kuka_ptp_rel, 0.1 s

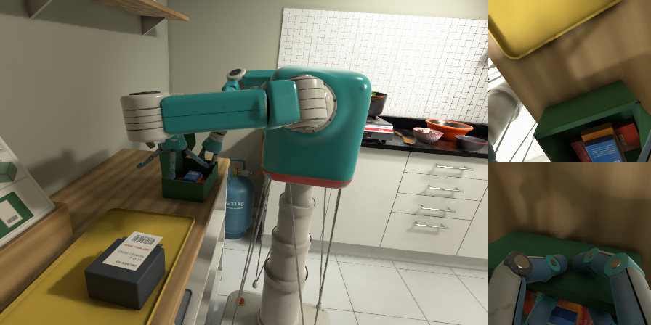R joints 77 45 -99 122 -131 69 145, 391 -143 857, 33 4 -94, -73 65 -23, 11, tips 0 -12 121, 13 0 122, 0 12 121, -11 0 121. L joints 76 38 -75 104 -97 91 103, 408 122 934, -4 9 -100, 92 39 0, 126, tips 0 103 101, 104 0 100, 0 -104 100, -105 0 99. Torso joints 481. Base. Camera 59 871 1303, 15 -92 -37, -98 -19 7

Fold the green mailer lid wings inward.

R: PTP_REL {A1 -0.02, A2 0.07, A3 -0.01, A4 0.06, A5 -0.05, A6 -0.03, A7 0.01}
R: GRIP(0.0)
L: PTP_REL {A1 -0.93, A2 3.64, A3 0.11, A4 3.12, A5 -0.20, A6 -0.58, A7 -3.74}
